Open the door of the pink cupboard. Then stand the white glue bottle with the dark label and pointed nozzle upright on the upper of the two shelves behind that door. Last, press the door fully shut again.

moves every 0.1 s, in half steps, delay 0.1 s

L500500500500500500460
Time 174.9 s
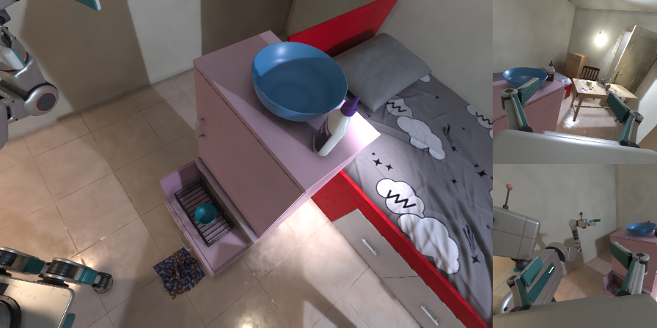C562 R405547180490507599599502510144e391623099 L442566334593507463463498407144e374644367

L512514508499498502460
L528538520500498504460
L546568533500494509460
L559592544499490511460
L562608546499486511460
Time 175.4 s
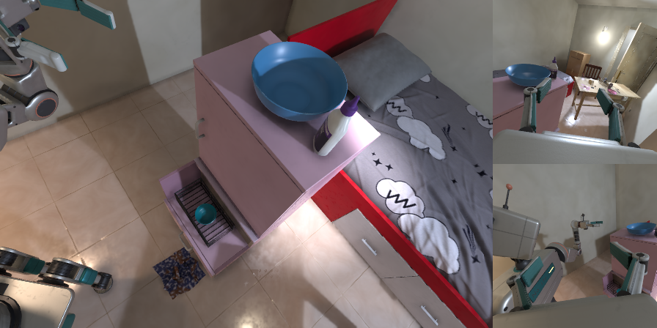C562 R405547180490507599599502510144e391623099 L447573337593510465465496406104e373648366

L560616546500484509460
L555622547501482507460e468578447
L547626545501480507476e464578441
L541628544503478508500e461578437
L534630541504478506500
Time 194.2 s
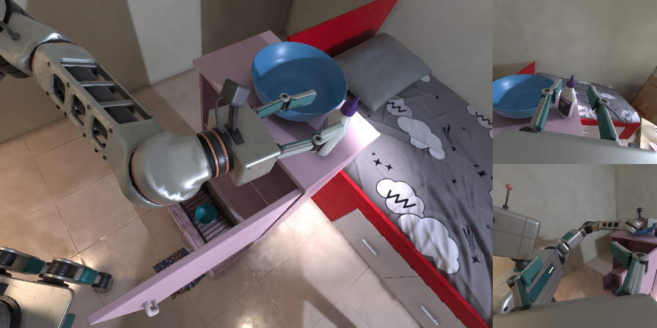C562 R405547180490507599599502510144e391623099 L540578315585511552552499415060e418573333

hold
hold
L500500500499500502500
hold
hold
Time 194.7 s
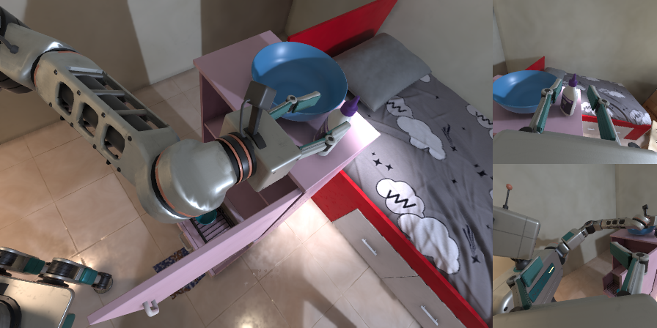C562 R405547180490507599599502510144e391623099 L543578316580517558559500419060e421572326

hold
hold
L517510515
L537520529500502500500
L557532543500504500500
L565534549
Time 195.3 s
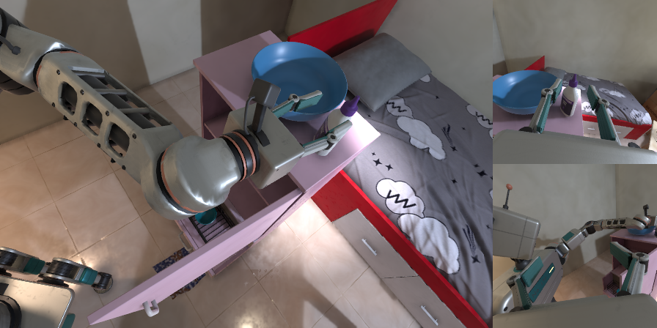C562 R405547180490507599599502510144e391623099 L545580317580518557558500419060e422573326

L562532547
L556526540
L552522536
L550520535
L547518531501502498500
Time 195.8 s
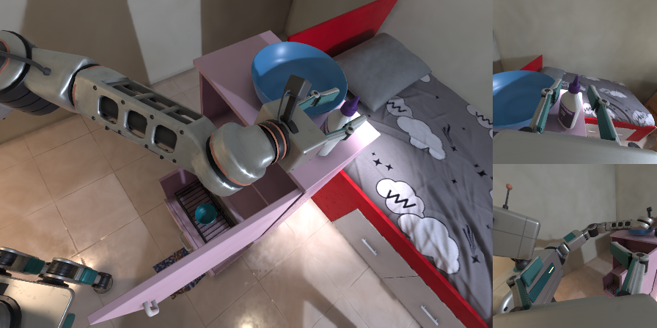C562 R405547180490507599599502510144e391623099 L558586327581518556557500418060e426579320

L541514526
L527508517
hold
hold
L500500500500500500465
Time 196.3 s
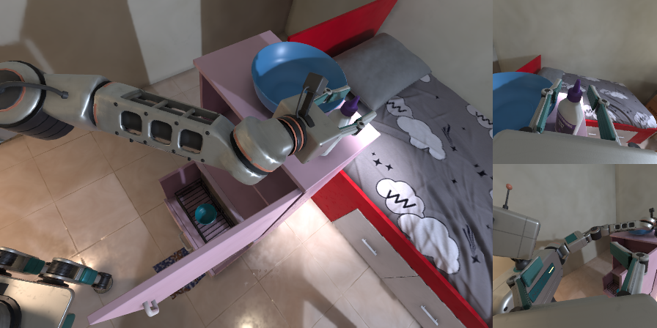C562 R405547180490507599599502510144e391623099 L565589332581517556557500418060e429583313

hold
hold
hold
hold
L500500500500500500497
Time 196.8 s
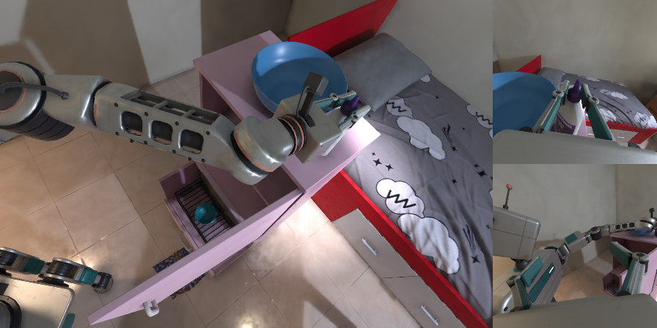C562 R405547180490507599599502510144e391623099 L565589332581517556557500418027e430583313

hold
L500500500500500500496
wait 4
L501500498
hold
L501502498
hold
hold
L495482496
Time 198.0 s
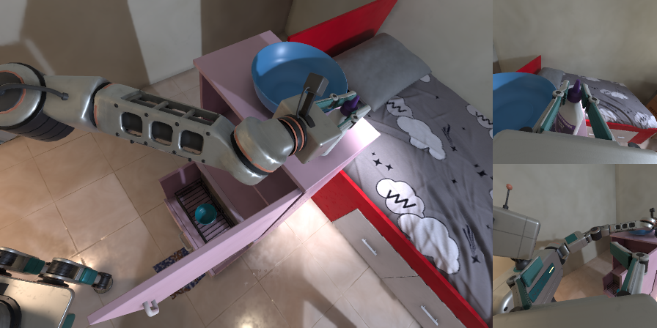C562 R405547180490507599599502510144e391623099 L565589332581517556557500418027e430584312

L488464488
L467452471
L442452454500498500500e475452543
L417462438
L399472429
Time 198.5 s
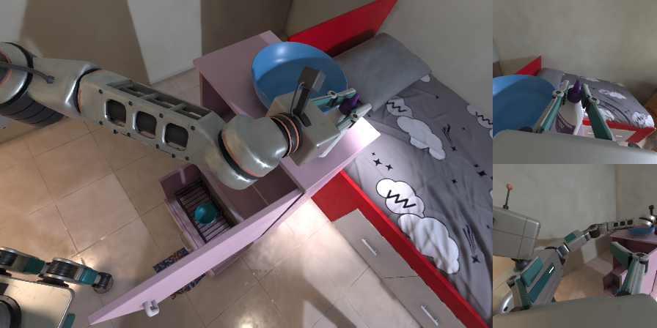C562 R405547180490507599599502510144e391623099 L559582327581517556557500418027e427579316

L386488428500502500500
L379502433
L381528447500502500500
L390556461e472506558
L408588480e480522550
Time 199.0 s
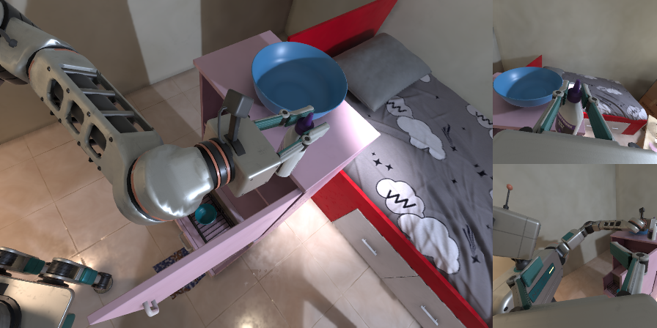C562 R405547180490507599599502510144e392623099 L535582312582517555555500417027e419573332

L427612496e487530540
L445628513499496502500
L457634524499494502500
L467634533500492500500
L470634539500492500500
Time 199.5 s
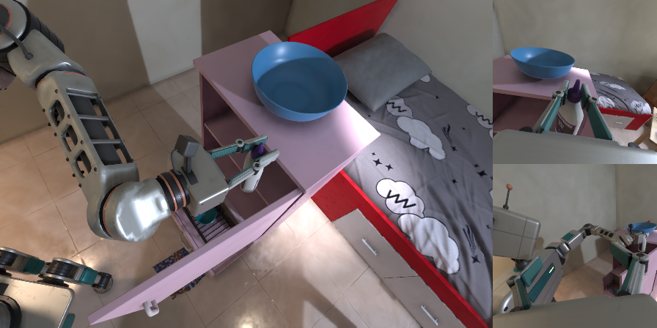C562 R405547180490507599599502510144e391623099 L521607313581517556557500418027e416580341

L474630545500492500500e500552518
L476630550500492500500e497548516
L478628556499492502500
L481626558499492502500
L485624564499490502500
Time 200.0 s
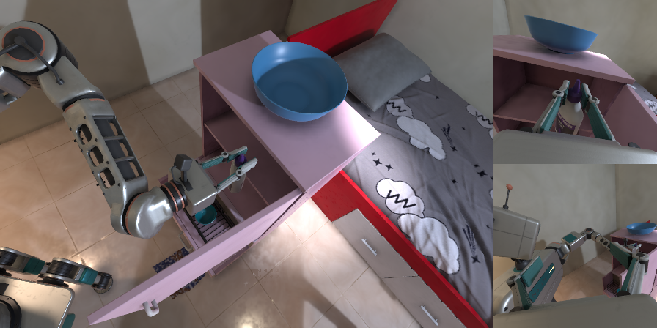C562 R405547180490507599599502510144e391623099 L516635323578517560561500421027e416592345

L488618565500488500500
L495600562500488500500e504540497
L502576552500490500500
L504544533499492502500
L501520516499496502500
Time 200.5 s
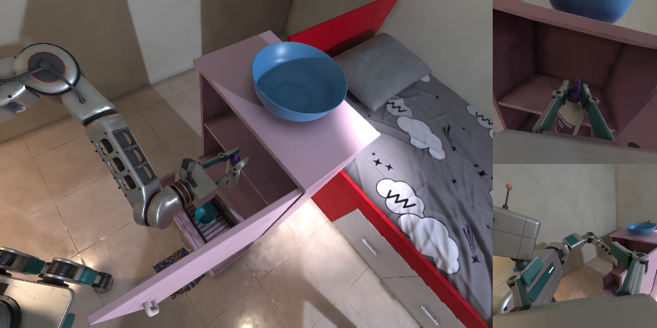C562 R405547180490507599599502510144e391623099 L515657336573517566567500426027e417602345

hold
hold
L500498500
hold
L513498511
L534498530e498518504
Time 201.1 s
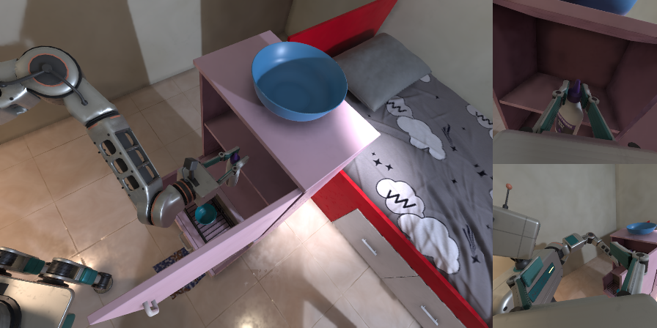C562 R405547180490507599599502510144e391623099 L515659337572518567568500427027e417603345

L557500552e499516502
L572502568e505512494
L578500573
L575498570
L568502562
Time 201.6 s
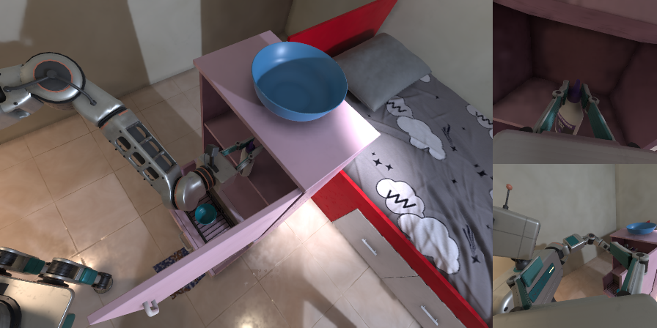C562 R405547180490507599599502510144e391623099 L528659349572517568569500427027e418605343

L556508554e510522483
L542512538e506528487
L525518523e505526489
L511516510
hold
